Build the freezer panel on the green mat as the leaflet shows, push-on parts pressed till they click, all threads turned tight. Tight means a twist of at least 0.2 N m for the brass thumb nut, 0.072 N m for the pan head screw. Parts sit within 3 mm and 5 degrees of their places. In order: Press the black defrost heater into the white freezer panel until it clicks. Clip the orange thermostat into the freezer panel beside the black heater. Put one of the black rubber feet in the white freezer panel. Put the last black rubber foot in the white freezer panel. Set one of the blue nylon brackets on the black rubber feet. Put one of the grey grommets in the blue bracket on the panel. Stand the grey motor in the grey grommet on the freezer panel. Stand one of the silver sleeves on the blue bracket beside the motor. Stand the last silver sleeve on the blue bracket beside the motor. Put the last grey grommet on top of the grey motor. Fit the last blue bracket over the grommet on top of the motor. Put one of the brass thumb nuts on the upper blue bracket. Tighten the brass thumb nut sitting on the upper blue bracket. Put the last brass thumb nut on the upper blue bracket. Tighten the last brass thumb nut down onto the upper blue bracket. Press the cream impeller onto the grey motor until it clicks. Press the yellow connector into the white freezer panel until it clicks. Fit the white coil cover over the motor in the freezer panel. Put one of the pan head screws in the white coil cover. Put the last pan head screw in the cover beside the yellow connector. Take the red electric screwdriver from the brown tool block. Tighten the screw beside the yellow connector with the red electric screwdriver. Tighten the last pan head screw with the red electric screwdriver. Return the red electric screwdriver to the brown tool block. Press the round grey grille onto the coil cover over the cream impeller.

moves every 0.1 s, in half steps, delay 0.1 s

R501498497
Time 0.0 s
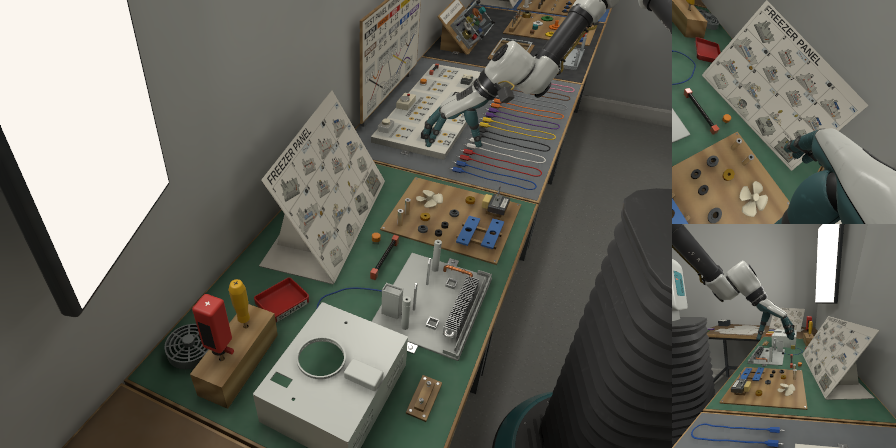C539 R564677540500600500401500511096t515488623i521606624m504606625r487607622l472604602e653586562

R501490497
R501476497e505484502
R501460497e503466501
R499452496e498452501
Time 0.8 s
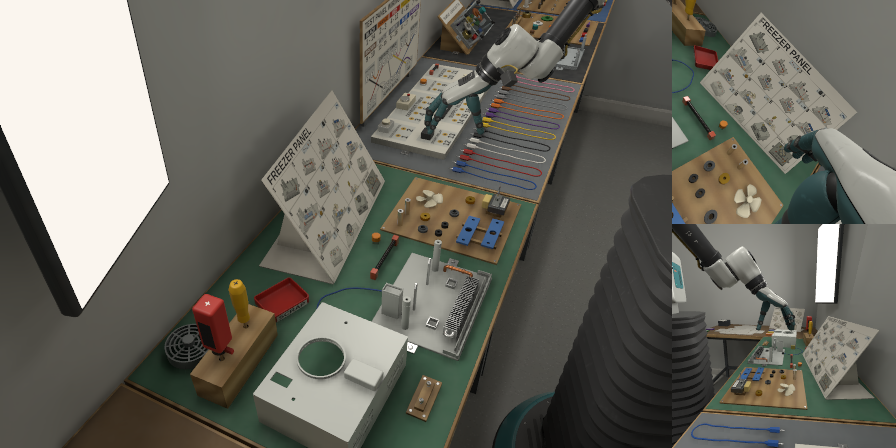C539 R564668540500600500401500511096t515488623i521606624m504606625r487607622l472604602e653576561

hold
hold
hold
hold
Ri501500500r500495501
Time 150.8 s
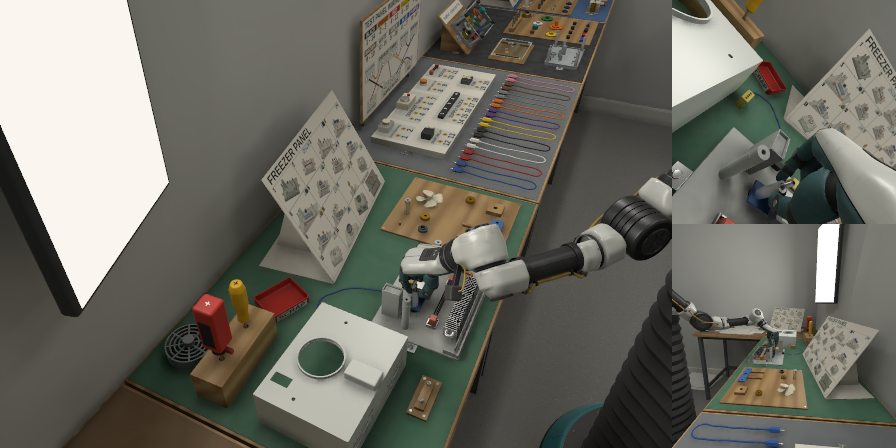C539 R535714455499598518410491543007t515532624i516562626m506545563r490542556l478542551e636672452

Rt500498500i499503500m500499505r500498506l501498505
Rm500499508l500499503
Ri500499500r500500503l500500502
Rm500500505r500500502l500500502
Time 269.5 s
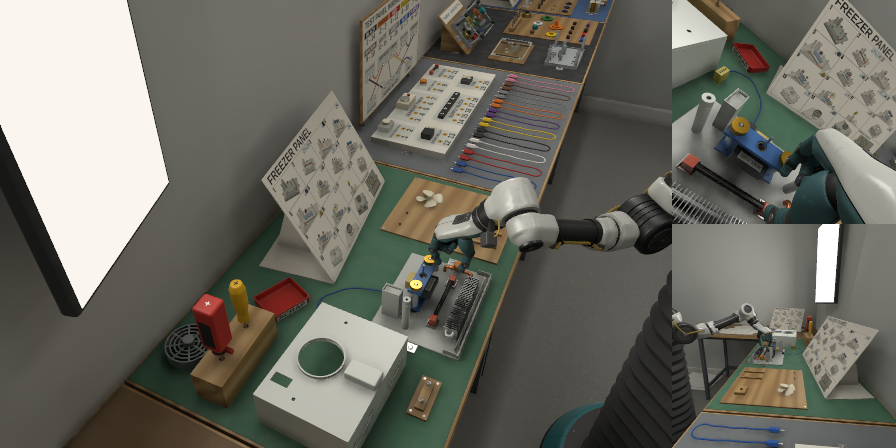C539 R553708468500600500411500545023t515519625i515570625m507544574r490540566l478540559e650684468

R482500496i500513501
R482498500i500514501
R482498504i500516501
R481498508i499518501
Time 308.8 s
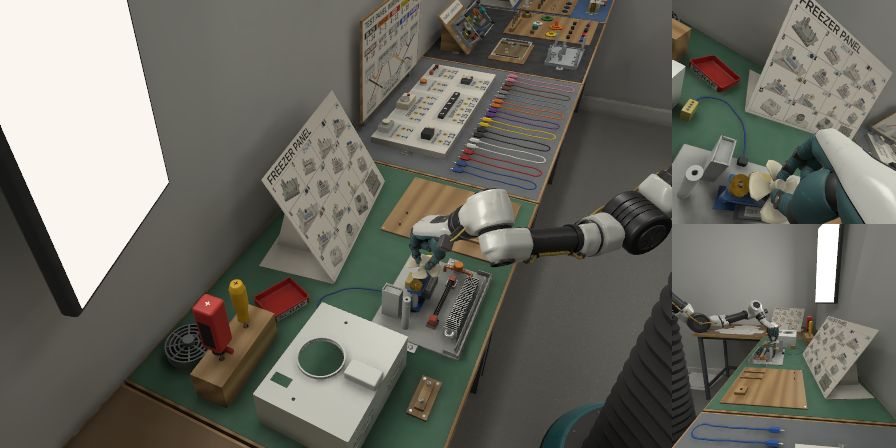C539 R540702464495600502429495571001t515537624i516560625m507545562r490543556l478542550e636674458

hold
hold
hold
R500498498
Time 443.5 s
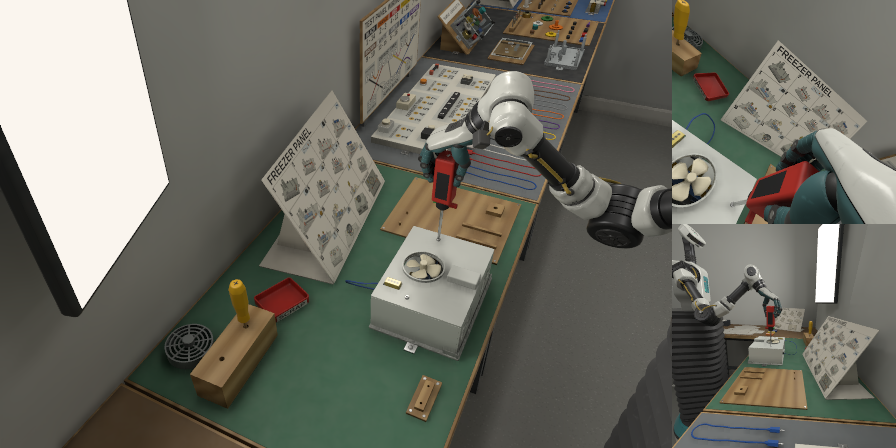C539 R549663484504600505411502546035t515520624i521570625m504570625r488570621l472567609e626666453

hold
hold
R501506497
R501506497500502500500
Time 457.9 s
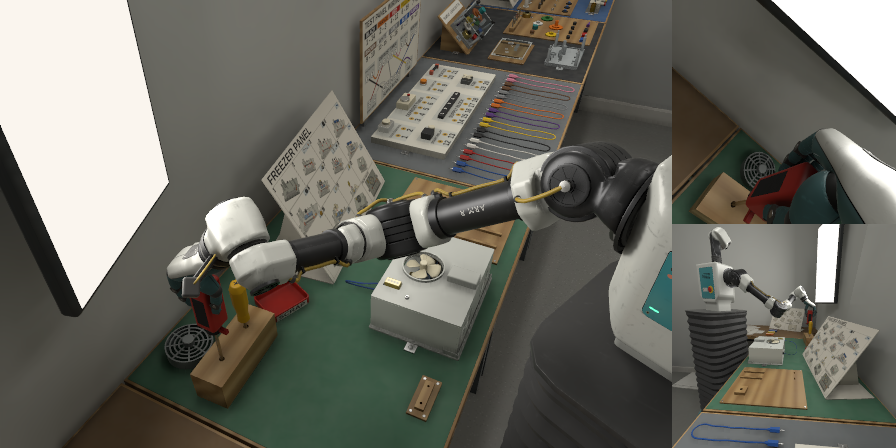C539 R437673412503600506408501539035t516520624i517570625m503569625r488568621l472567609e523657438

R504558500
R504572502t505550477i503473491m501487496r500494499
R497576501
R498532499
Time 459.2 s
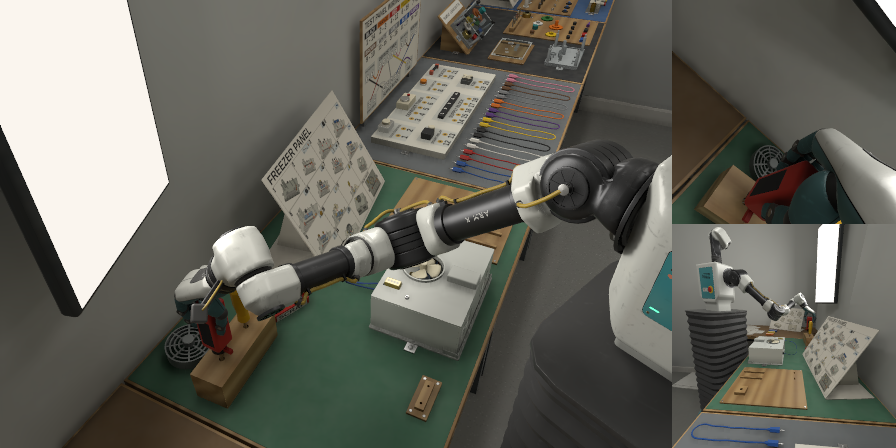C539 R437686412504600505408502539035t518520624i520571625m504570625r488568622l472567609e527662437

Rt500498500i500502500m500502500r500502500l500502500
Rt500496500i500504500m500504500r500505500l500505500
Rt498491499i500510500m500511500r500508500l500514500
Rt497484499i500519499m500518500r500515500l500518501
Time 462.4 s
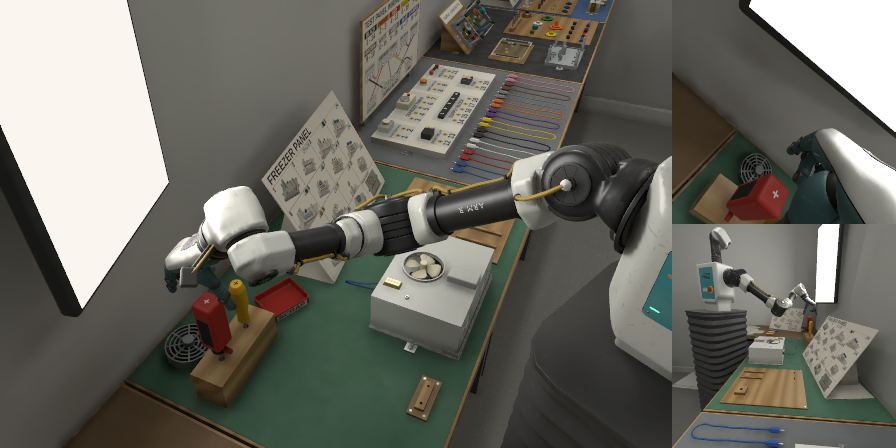C539 R438668412504600505408502539071t515489623i515605624m506544579r490540574l479537568e521655438

Rm500500496l500503493
R504492495499498502500t500510501i500495501r500501495l500501496
R508474484496488503500t500516501i500489501m500500498
R511456468497478507500t500515501i500487501
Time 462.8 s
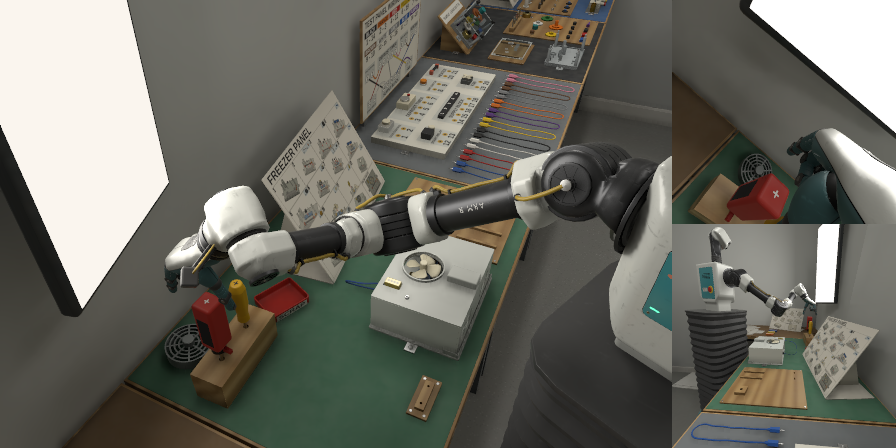C539 R438667411504600505407502537060t515497624i515599625m506544575r490540567l479539560e521654439

R506462445500468513500t500512500i500487500
R500490431504466520500t500513500i500487500
R490524429509468522500t500514500i500487500
R482546436514474522500t500513500i500487500
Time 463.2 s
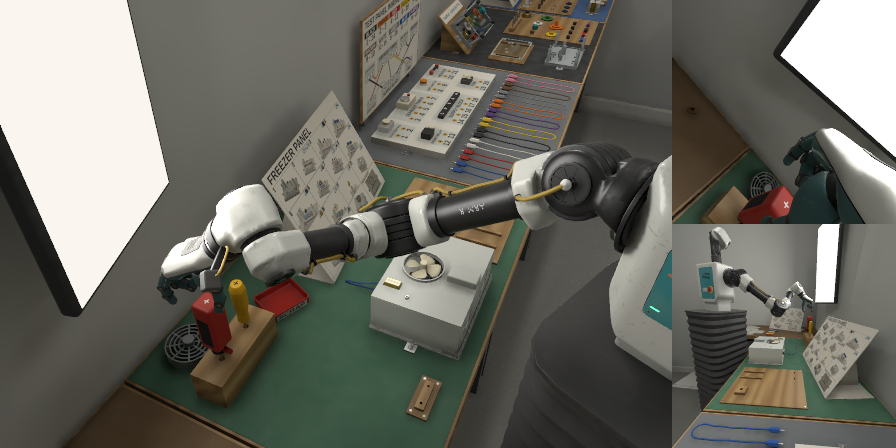C539 R437665400492599506402491517035t515513624i515582625m506544574r490540566l479539559e522659434

R473560445517476519500t500499500i500499500
R466562455519476516500t501511498i501487498m500500499r500500499l500501499
R455560469523474513500t500501500i500495500m500499500r499500500l500501500
R449558482524472509500t500503500i500496500m500500501l500500501
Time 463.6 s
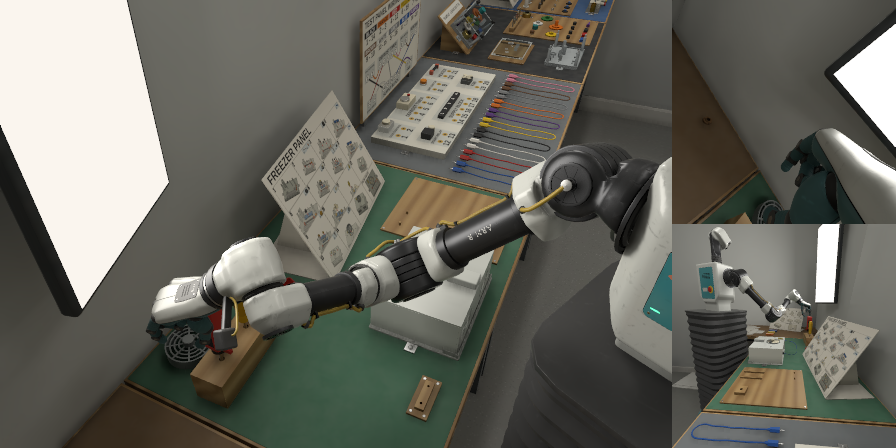C539 R430676392479597516402480498020t515522624i516571624m506544574r490540566l478539559e527669421

R442554496524470505500t501508499i501493499m501500500l501500500
R437550507521470501500t502526493i503476493m500500497r500500497l501500498
R433542519517472497500t500506499i500494499m500500499r501500499l501500500
R434538530512472493500t499492502i498509502m499500501r501500501l500500501
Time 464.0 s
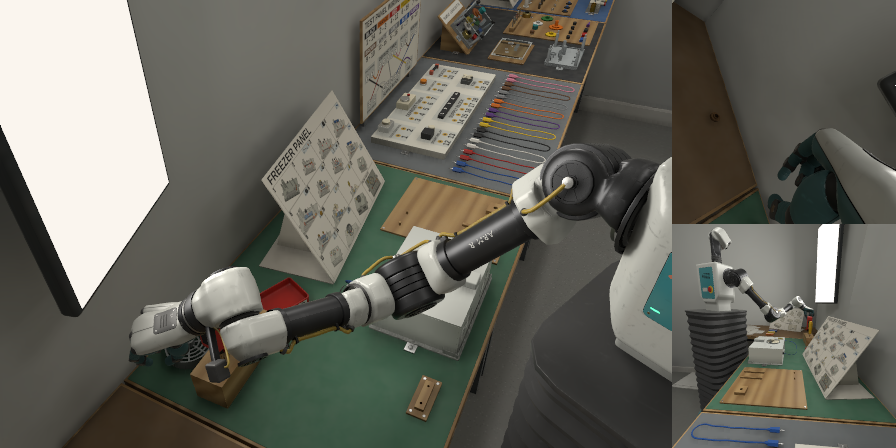C539 R418687393475593526405481476000t516538621i517555621m506543572r490540564l479539558e524668415

R439530544507470490500m500500502r500500502
R448524557505468489500
R465514572504464491500t500496500
R485508582505460494500
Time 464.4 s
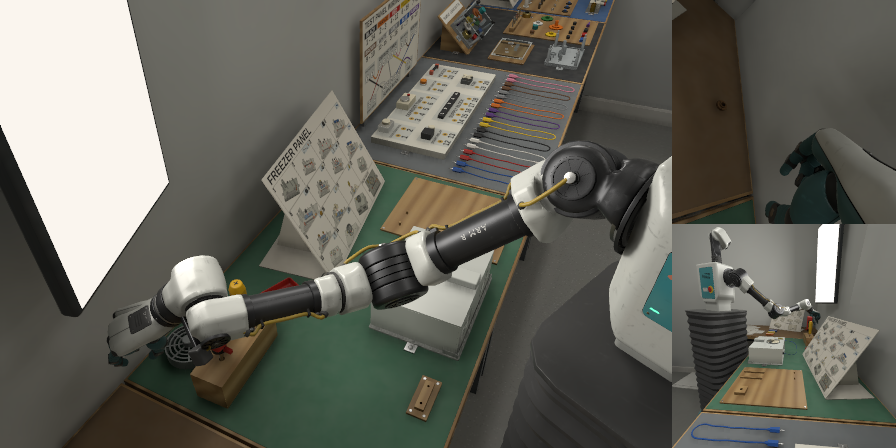C539 R407693402476594525411489456020t515523625i515572625m506543574r490540566l479539560e518661417

R504500588505458498500
R517496588504460500500
R525494585505460503500
R531498584505460503500
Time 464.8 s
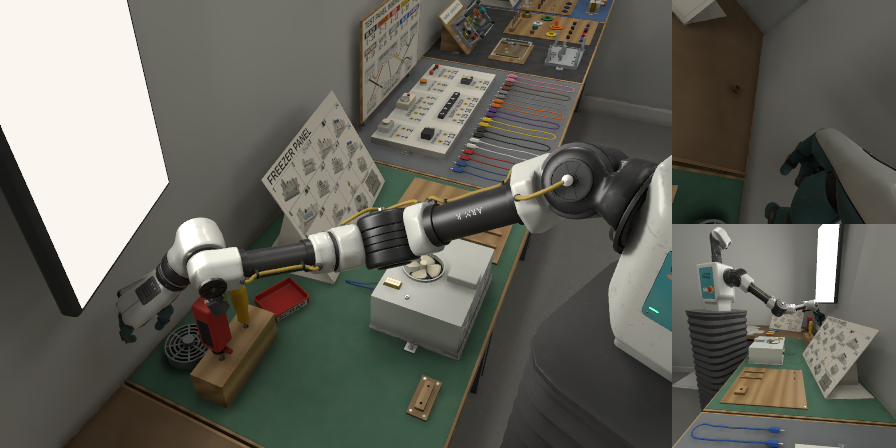C539 R409694419471593522426492434021t515522624i515572625m506543574r490540566l479539560e519654435

R534510576505456504500
R538524569504452506500
R536546550505452507500
R532564531505454509500
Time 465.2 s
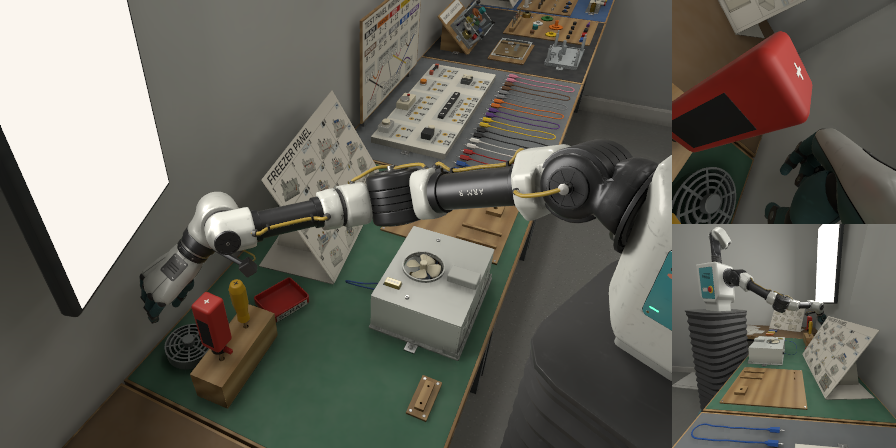C539 R414698432461591515449493414021t515522624i515572625m506543574r490540566l479539560e523645451

R525572508503462508500
R519568493501468507500
R512544488500480504500
hold
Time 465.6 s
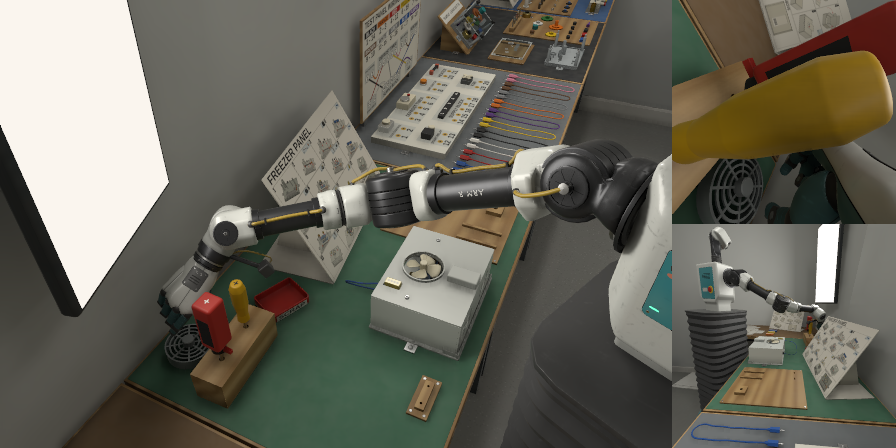C539 R417712432455589507469491405021t515522624i515572625m506543574r490540566l479539560e522648446

hold
hold
hold
hold
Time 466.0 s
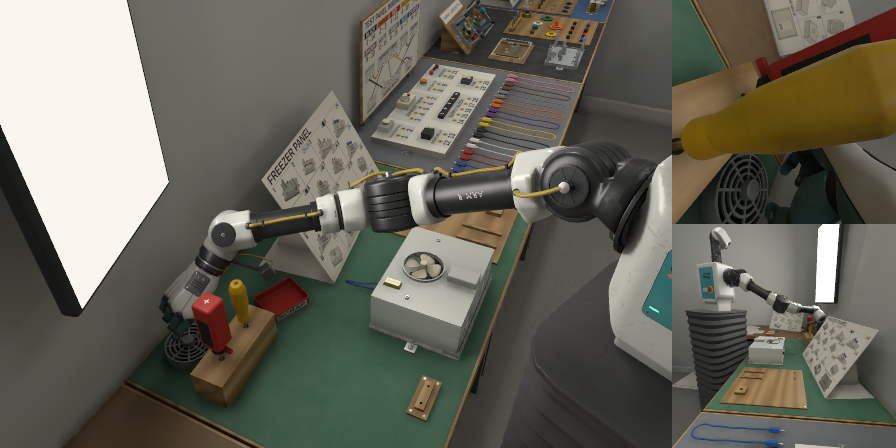C539 R417712432454589507470491405021t515522624i515572625m506543574r490540566l479539560e521648446

R506512496504502500500
R506528496505502498500
R506538496505502498500
R504534497
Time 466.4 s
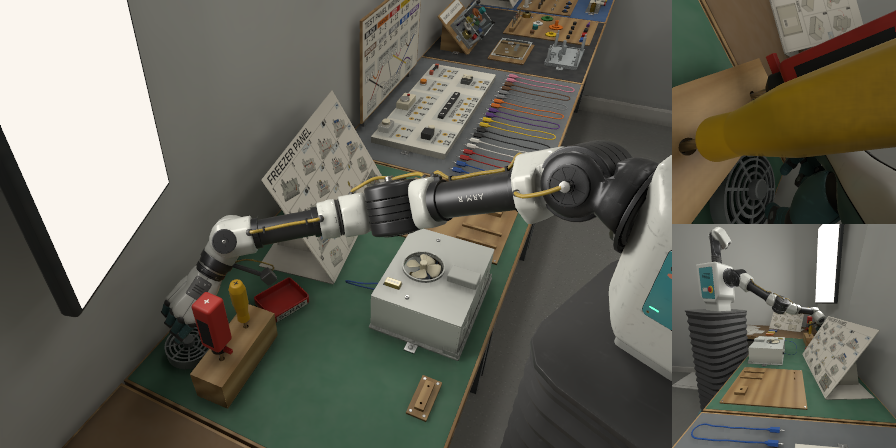C539 R417716432455589509469494405021t515522624i515572625m506543574r490540566l479539560e521651443

R505528498
R505518498
R505508498
hold
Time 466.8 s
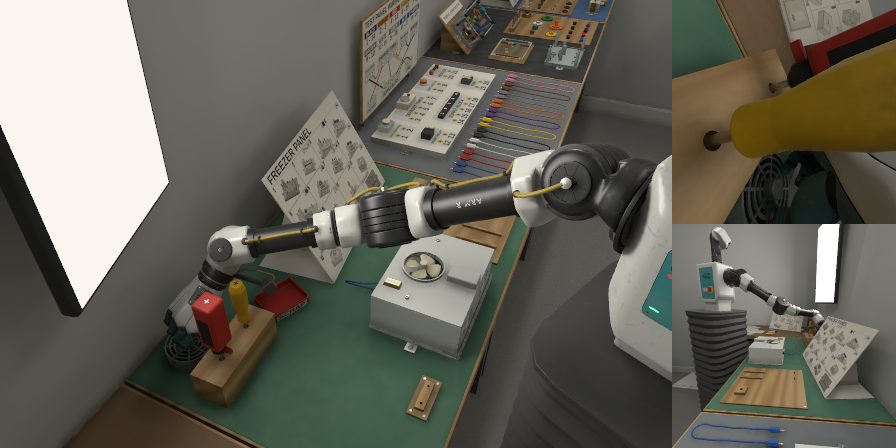C539 R417721432455589510468495405021t514522624i515572625m506543574r490540566l479539560e519652438

hold
hold
Rt501505500i500496500
hold
Ri500496500
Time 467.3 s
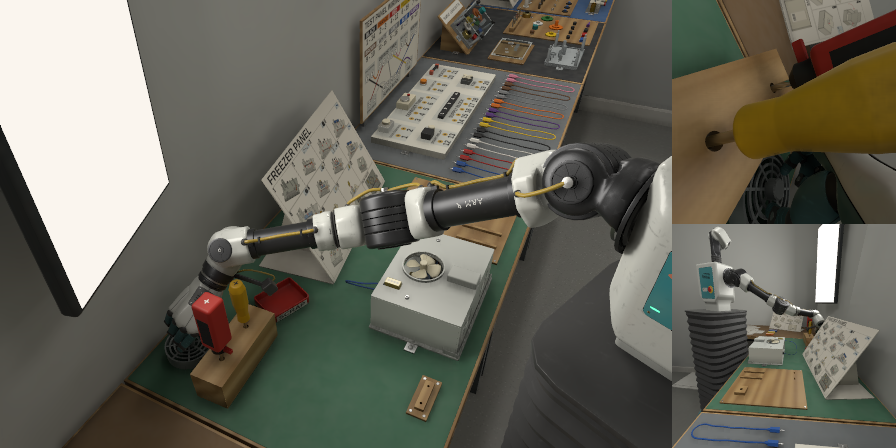C539 R417721432455589510468495405019t514523624i515570625m506543574r490540566l479539560e519652438

Rt501504500i500495500
Rt501504500
Ri500495500
Rt501504500i500495500
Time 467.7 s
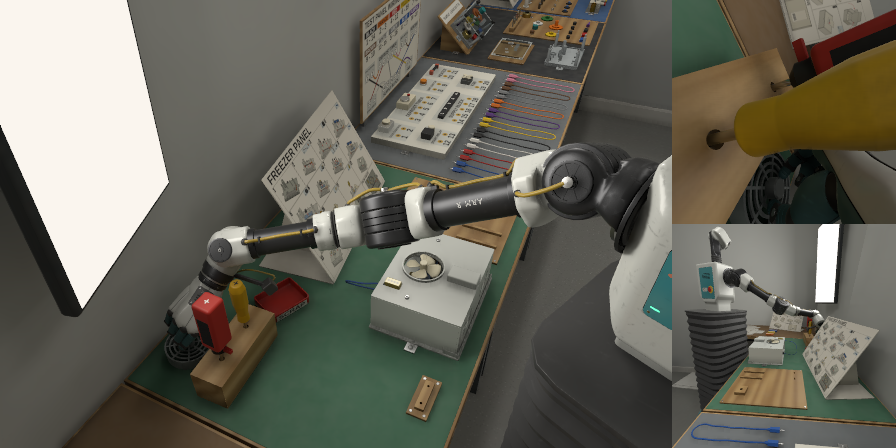C539 R417721432455589510468495405013t513526624i515565625m506543574r490540566l479539560e519652438

Rt502504500i501495500
Rt502505500i500499500
Rt502504499i501496499
Rt502510497i501489496m500500498r500500498l500500498
Rt503516495i503483494m500500497r500500497l501500497
Rt503517495i503482494m500500497
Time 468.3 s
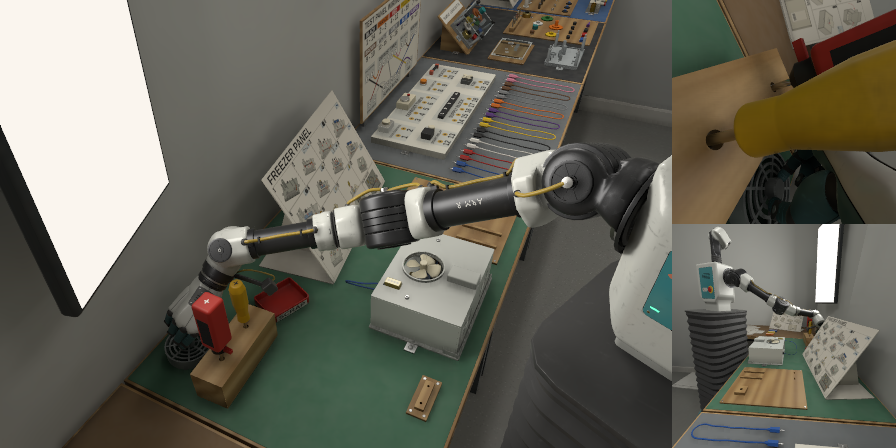C539 R417721432455589510468495405009t513528624i516561625m507543572r490540564l479539558e519652438

Rm500500497r500500497l501501497
Ri502484494m500500497r500500497
Rm500500497l500500498
Rm500500497r500500497l500500498
hold
R505492498m500500497r500501497l500501498
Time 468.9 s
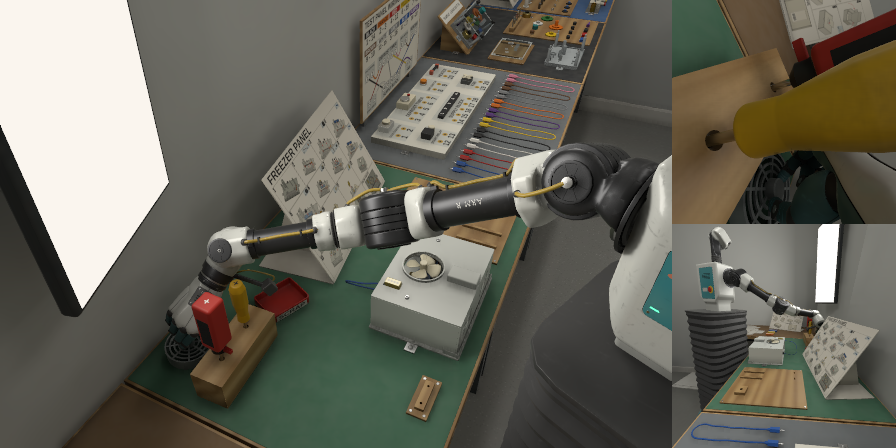C539 R417722432455589510468495405009t513528624i515561625m507544567r490540560l479540554e519652438

R505486498
R505480498t503514497i502487496m500500497r500501498l500501498
R505476498t502509498i501492498r500501498l500501498
R507476499t501508498i501494498m500501498
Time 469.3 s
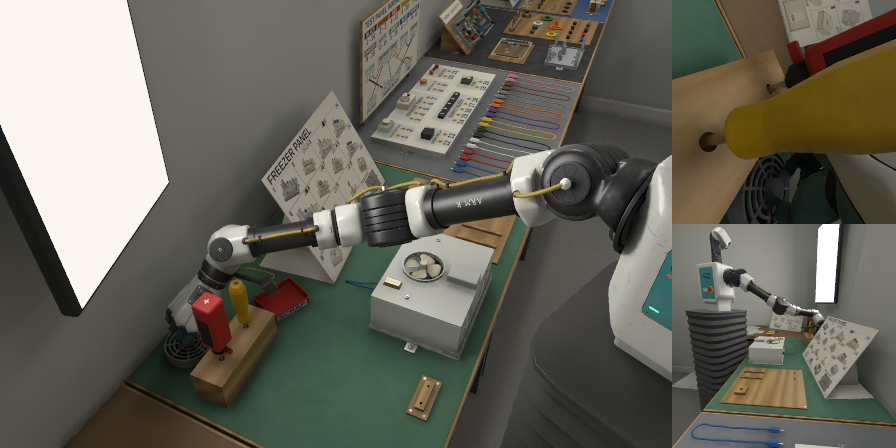C539 R417720432455589510468495405010t514528624i515561625m507544564r490541557l478541552e520651440

R505476498i501493498r500501499
R505480498r500501500
hold
hold
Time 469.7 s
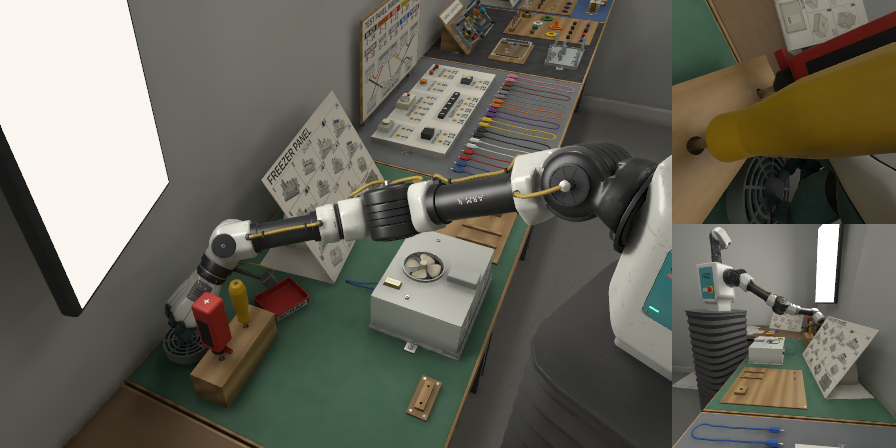C539 R418717432455589510468495405010t514528624i515562625m507545563r490542556l478542551e521651443

hold
R503466499500492500500
R502436501500486500500
R496410498500490500500i501491497
R495412491500504500500i501492498
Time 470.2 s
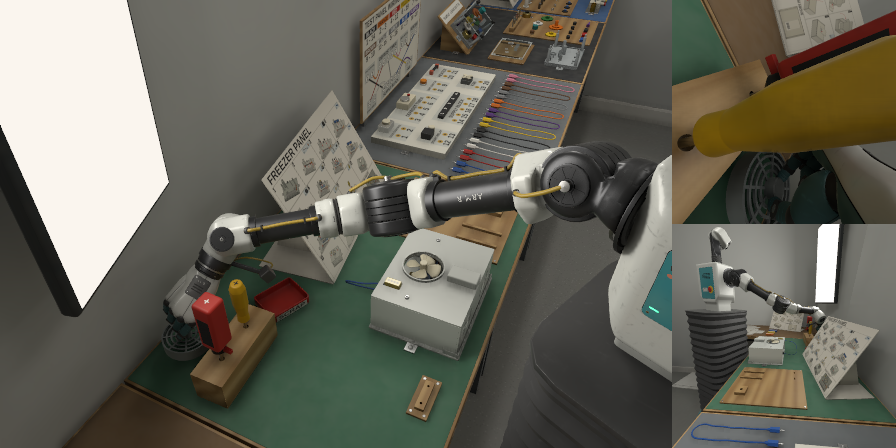C539 R417710432455589507474495404010t514528624i515562625m507545563r490542557l478542551e521647446

R487418476500524500500
R480428464501542498500
R474446448500552500500i501491497
R469458436499556502500t500509498
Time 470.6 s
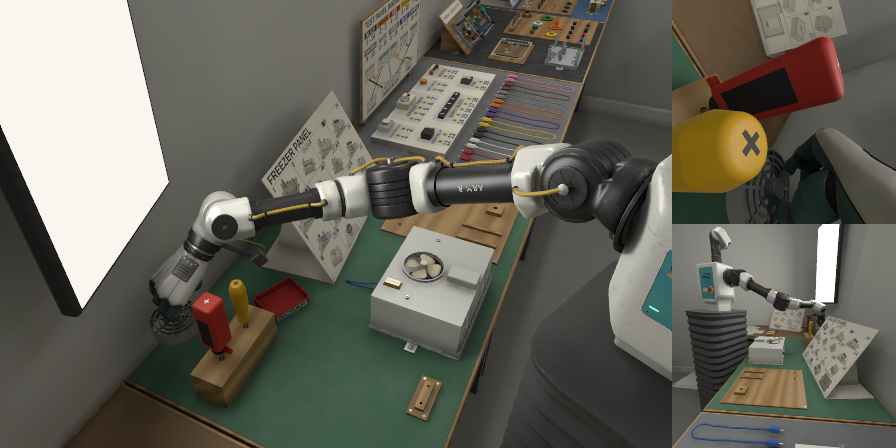C539 R414696428458589515457495410010t514528624i515562625m507545563r490542557l478542551e522646449

R469474425499552502500t501511498i502489497
R468484418502548501500t501513497i502488497r499501499
R478494412502544501500t501515496i502486496
R491498407502542501500t501516495i502484494
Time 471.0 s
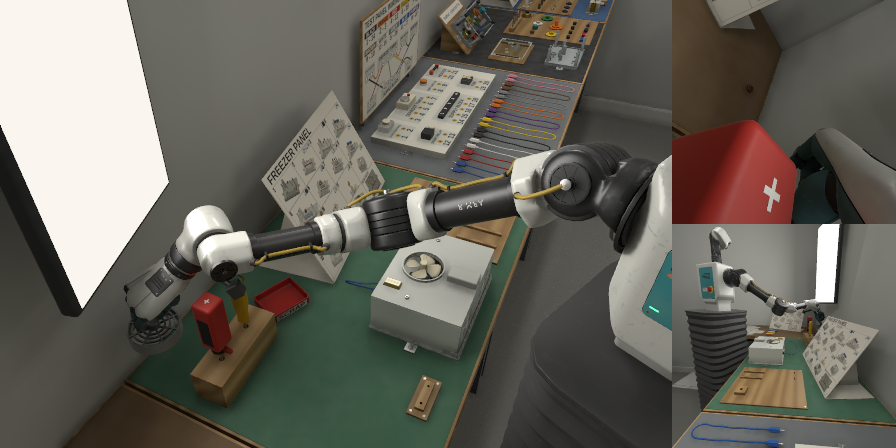C539 R408692415465589528430495428010t514528624i516562626m507545563r490543556l478542551e519657430

R513496409502540501500t502517495i503483494
R532496415502536501500
R548494423500534500500t502516495i503485494
R558494430500532500500
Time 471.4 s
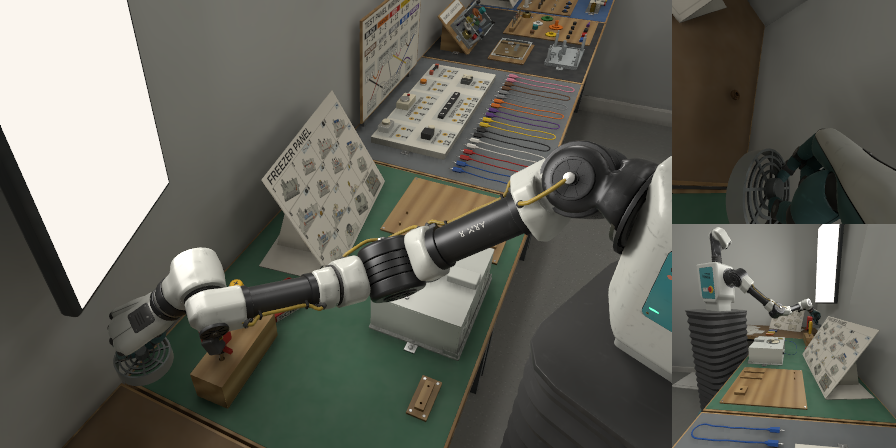C539 R410691399473589537415495448009t514529624i516561625m507545563r490543556l478542551e520664414

R564490440500532500500t502517495i502484494
R570488447502532501500
R575482463502534501500
R581478479500534500500
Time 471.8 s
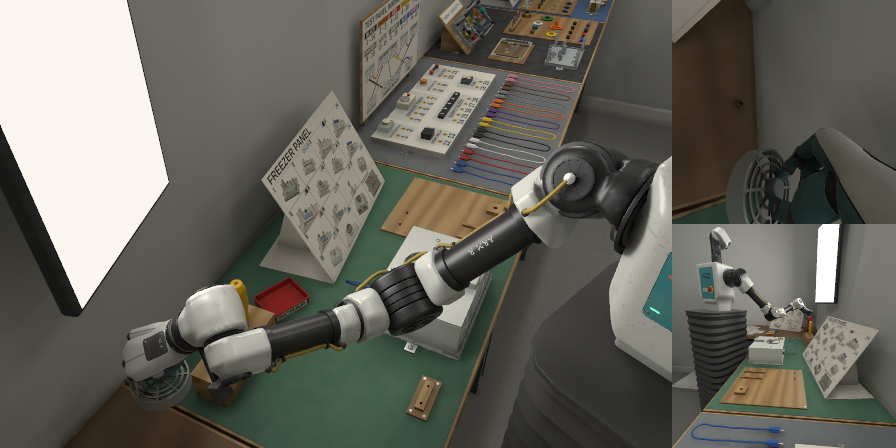C539 R423690388480589541406494468009t513529624i516561625m507545563r490543556l478542551e526671404

R585476499501528498500
R586478510501518498500
R589486514501504498500
R591490515501492498500
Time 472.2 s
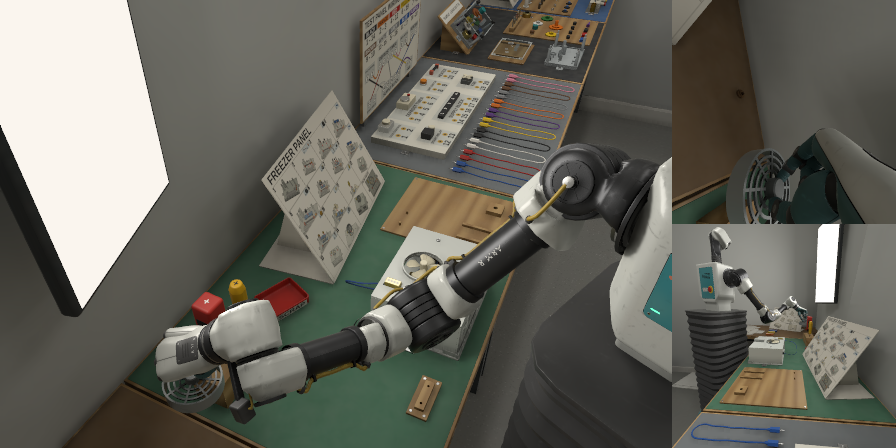C539 R438686387487589544402494483009t513529624i516561625m507545563r490543556l478542551e534677406

R589494514501484498500
R584496514501480498500
R562498510501484498500
hold
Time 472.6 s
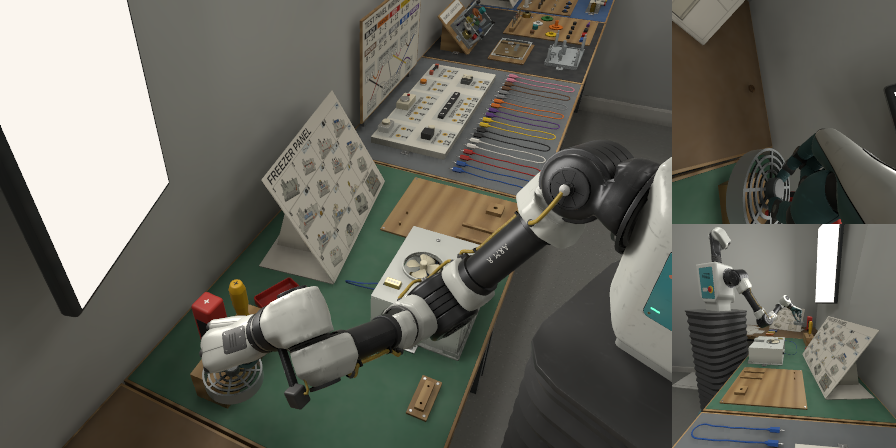C539 R454686390483589542404494474009t513529624i516561625m507545563r490543556l478542551e543681419

Rt503516495i502485495
Rt502511497i501490497m500501499
R502498496t502507498i500493498
R510498498501498498500i501493498m499500500
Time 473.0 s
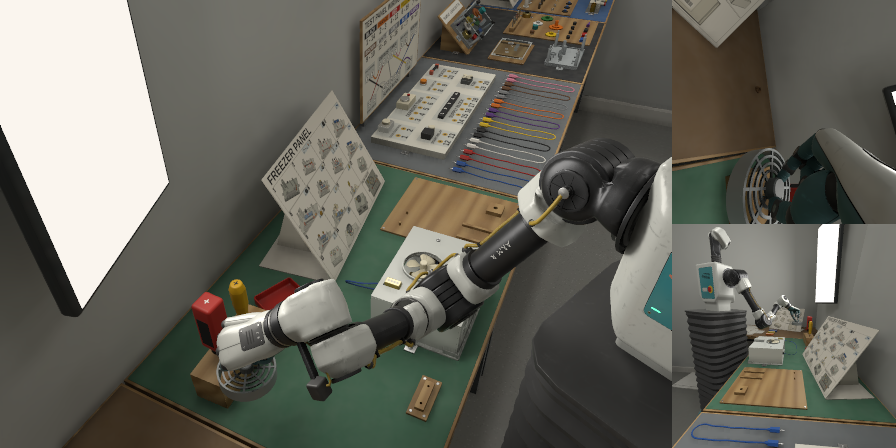C539 R456686390483589542404494472010t514529624i515562625m507545563r490543556l478542551e543681419

R534502503501492498500
R548504506501490498500m500499501
R539502506500492500500
hold
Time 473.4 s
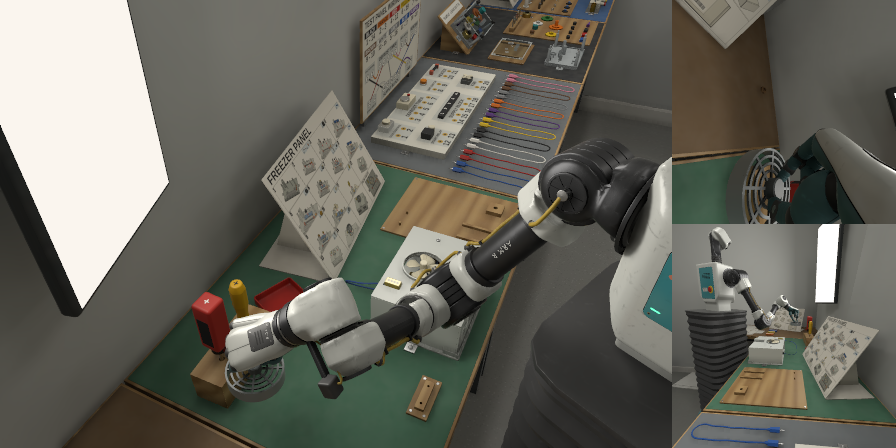C539 R462687391482589542405496468010t514528624i516562625m506545563r490543556l478542551e548682424

hold
hold
hold
hold
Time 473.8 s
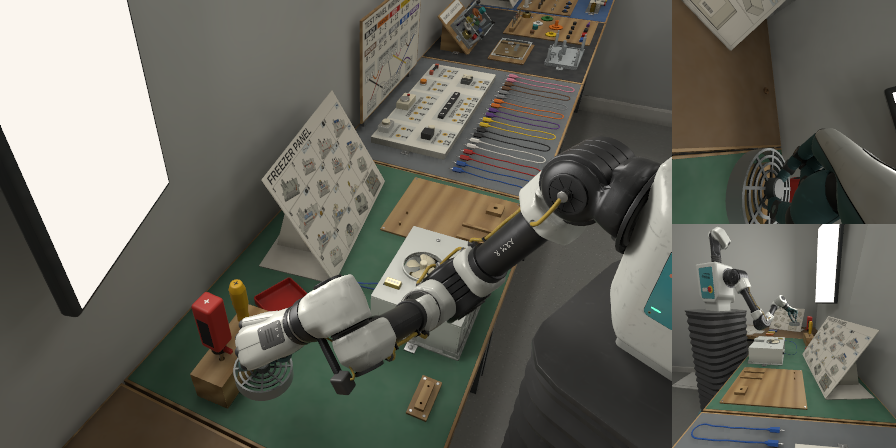C539 R463687391481589542406495467010t514528624i516562625m507544563r490543556l478542551e548682425

hold
R501498498
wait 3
B500500499
B498501492
B496502479
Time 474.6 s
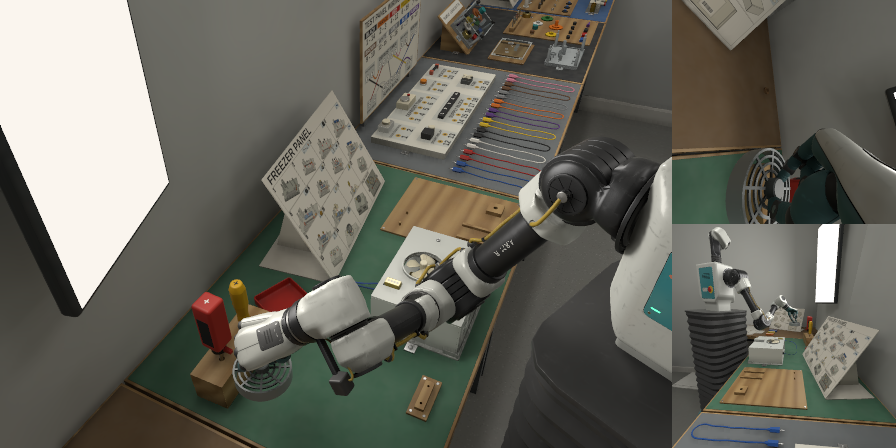C539 R463687392481589542406495467010t514528624i516562625m507544563r490543556l478542551e548682425

B494503465
B492504452
B490505442
B488506433
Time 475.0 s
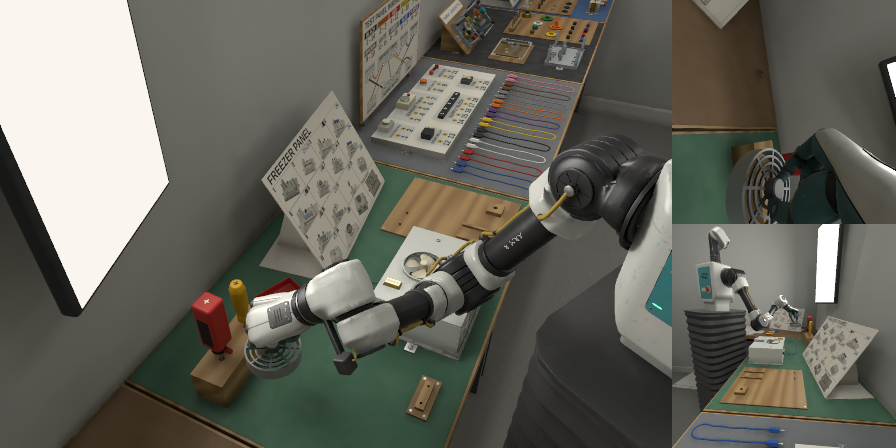C539 R469687408486589543403496478010t514528624i516562625m507544563r490543556l478542551e559682433

B487507426
B487508421
Rt500508498r500500501l501500501 B487508419
B486508419
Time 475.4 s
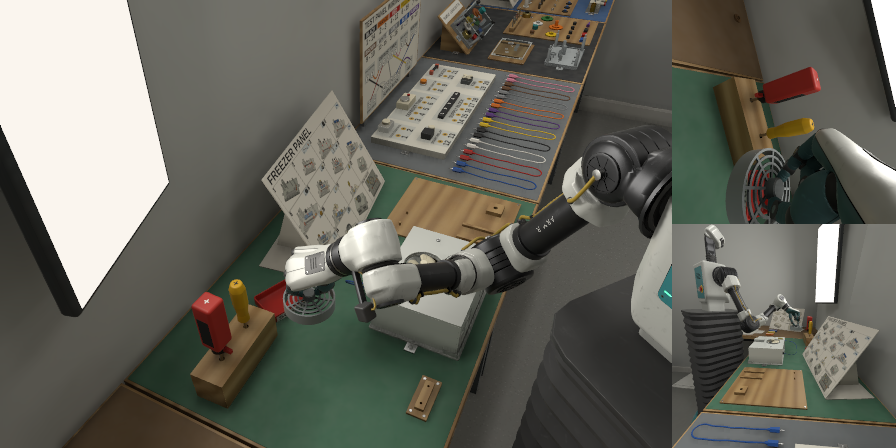C539 R486687438495589545400495499010t514528624i516562625m507544563r490543556l478542551e580682444

B487507424
B488506429
B490505437
B491505446
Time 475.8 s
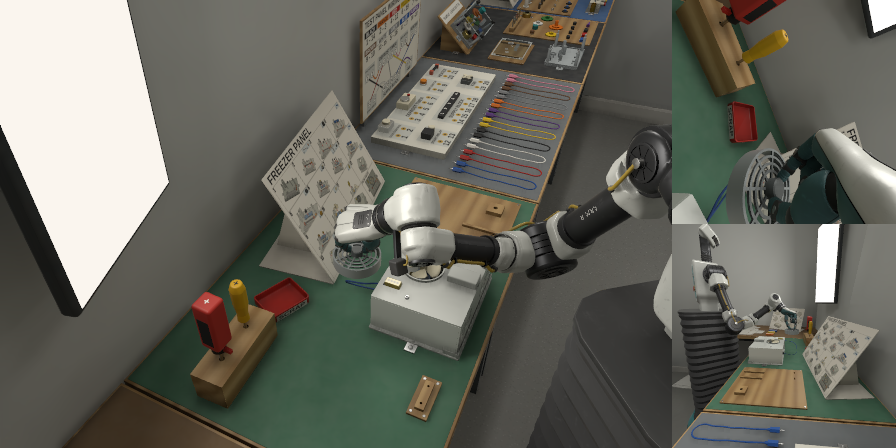C539 R509687464505589545402495520010t514528624i516562625m507544563r490543557l479542552e601682450

B493504459
B495503472
B497501486
hold
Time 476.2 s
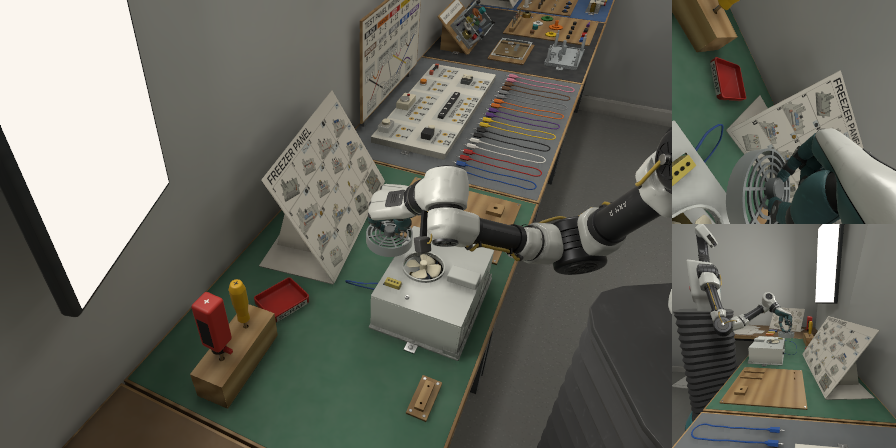C539 R523687475510589544405495530010t514528624i516562625m507544563r490543557l479542552e611682451

hold
R498498498
hold
hold
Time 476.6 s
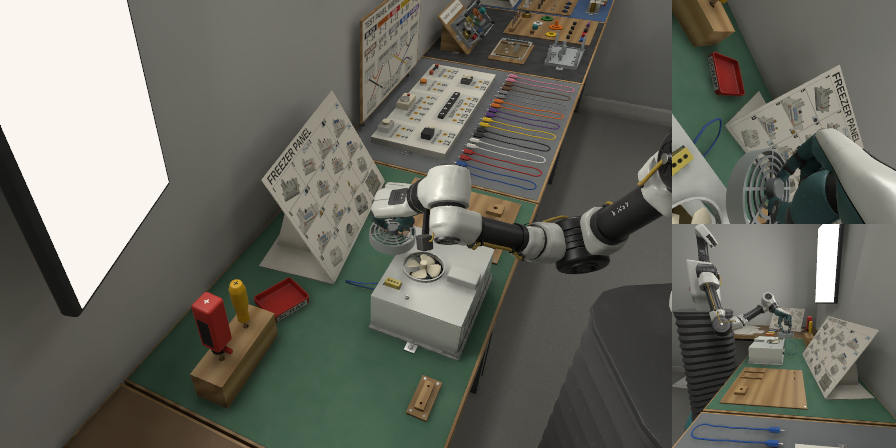C539 R523687476510589544405495531010t514528624i516562625m507544563r490543557l479542552e611682451

hold
hold
hold
R521502484500492500500
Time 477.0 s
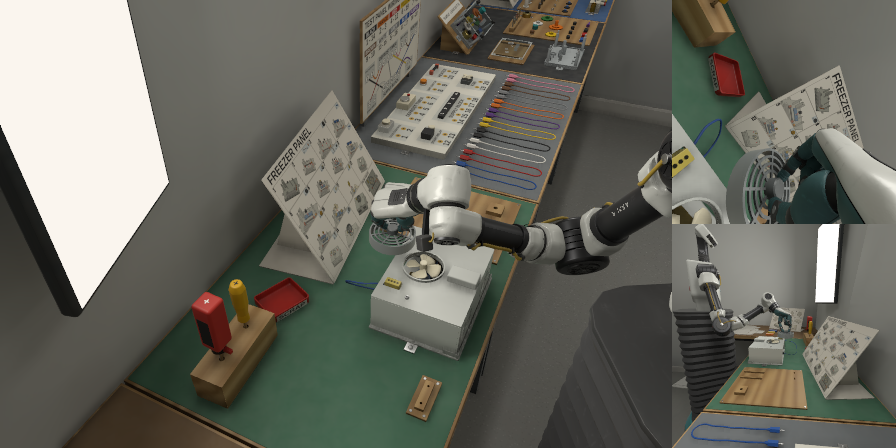C539 R523687475510589544405495531010t514528624i516562625m507544563r490543557l479542552e611682451

R545508469500484498500
R572512451500478498500
R581512445498476498500
R568524452498480498500
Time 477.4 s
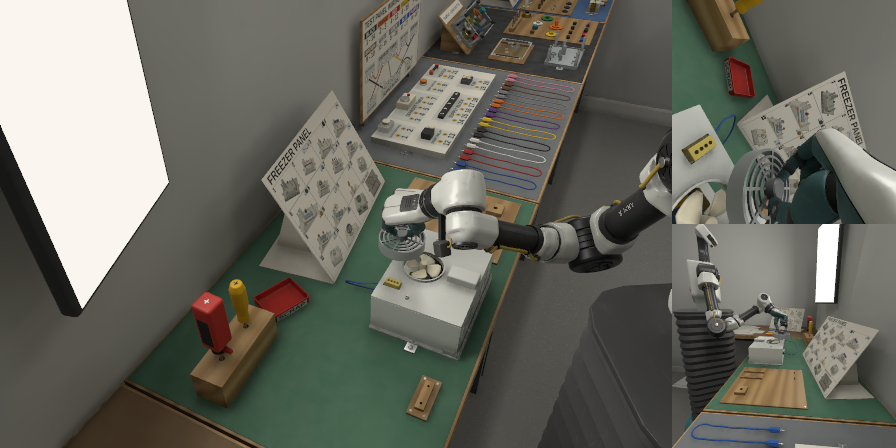C539 R531689470506589545402496521010t514528624i516562625m507544563r490543557l479542552e625682453

R543532469498488498500t501510498i502491497r500500499
R517528484t501511498i502489497l500500499
R503512493500498498500t501508499i501493498
hold
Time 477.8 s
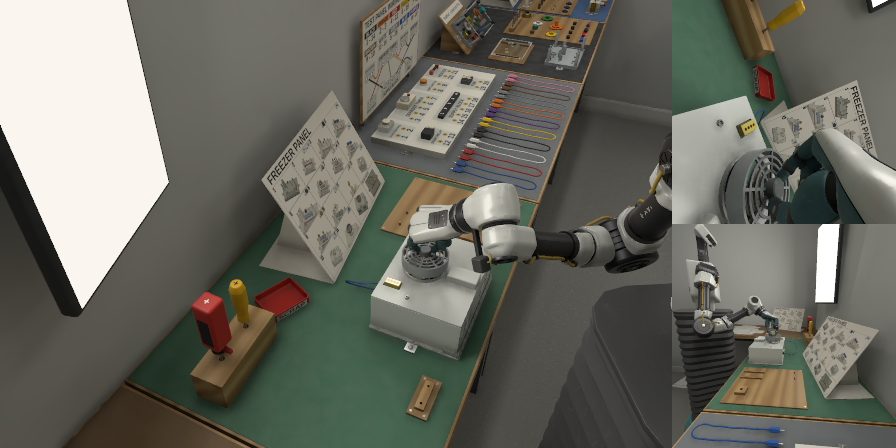C539 R539694464503590544401497513010t514528624i516561625m507544563r490543556l478542551e633682452

hold
R499498496t501508498l500500501
hold
hold
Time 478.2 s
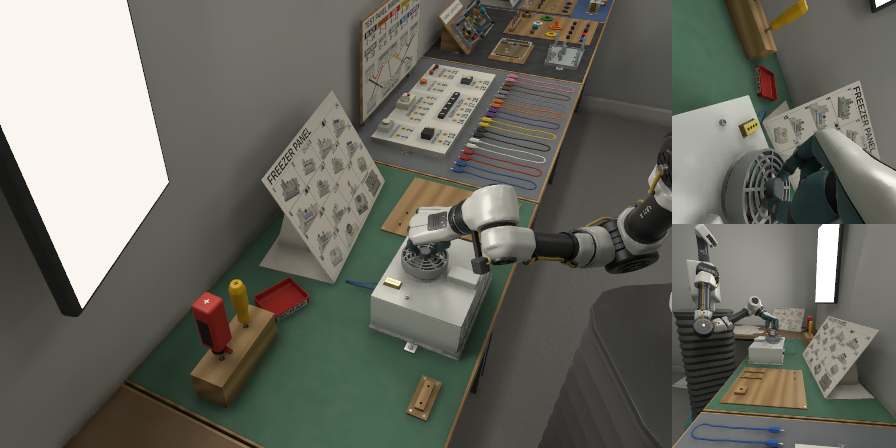C539 R539694464503589545401497513010t514528624i516562625m507544563r490543556l478542551e633682451

R497500496502506502500
R495504497503518504500
R495508495503522504500
R497508495
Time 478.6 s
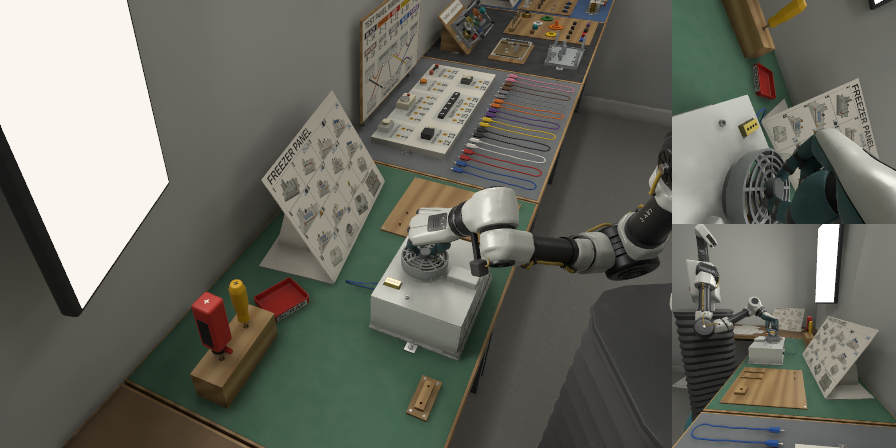C539 R539695464505589545402496520010t514528624i516562625m507544563r490543556l478542552e631686444

R499508496502506500500
R500510498
R500508498
hold
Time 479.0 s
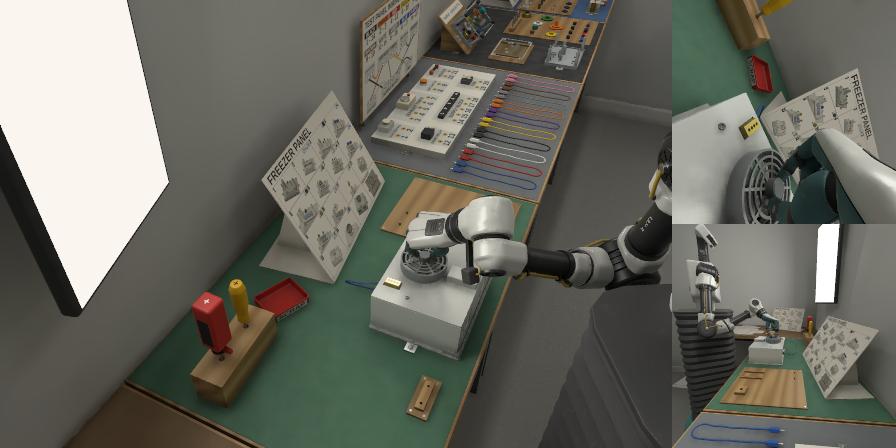C539 R539697464507589546403495524010t513528624i516562625m507544563r490543556l478542552e631687441

R499498496t502510498i501491498
Ri501490497l501500500
hold
R500498498t502510497m500501500
Rl500500499
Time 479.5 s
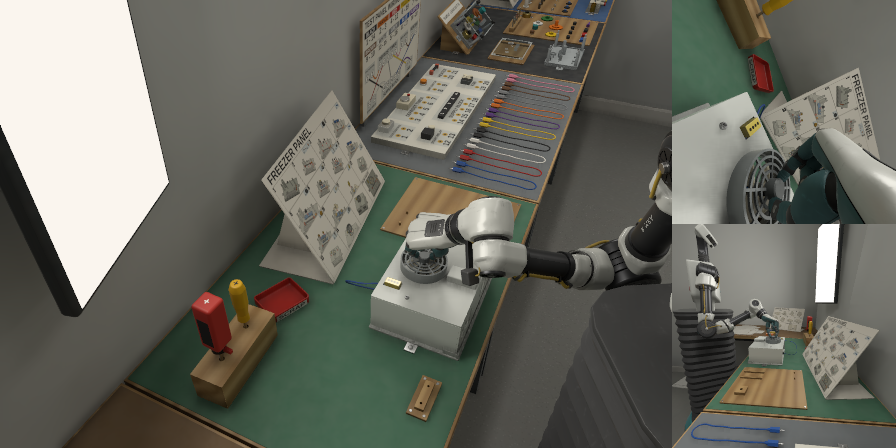C539 R539697464507589545403495524010t513528624i515562625m507545563r490543556l478542551e631687441

hold
Rt502508498i501493498
R500500498
R500504498l501500501
R500508498
R500512498t502509498i501491497
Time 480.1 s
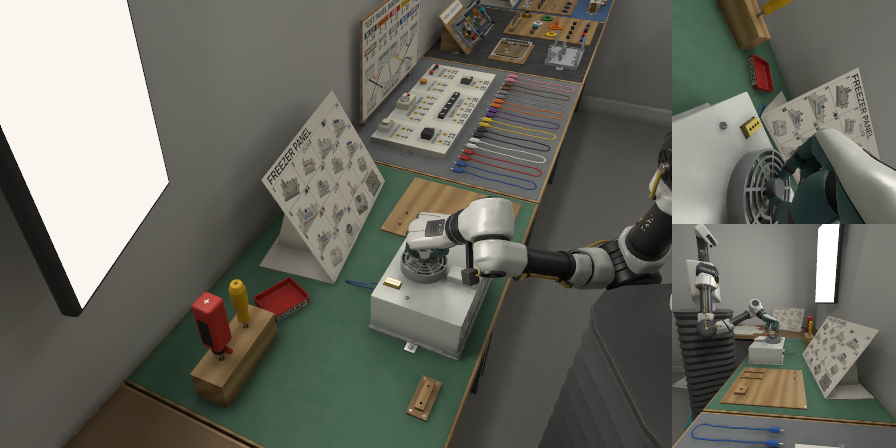C539 R539697464507589546403495524010t513528624i515562625m507545563r490543556l478542551e631687441

R500514498t503511498i502489497
R498518500t504512497i502487496
R498522500t504514496i502485495
R498526500t504516496i503483495l500500499
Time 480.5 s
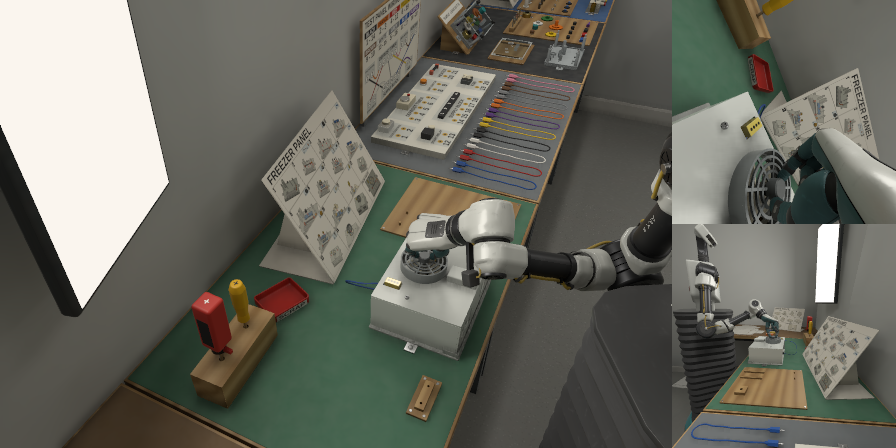C539 R539698464506588546403495524010t512529624i515562625m507545563r490543556l478542551e631687441

R500528500i503483494
R500532500t505517496
R500536500
R498500500500500498500
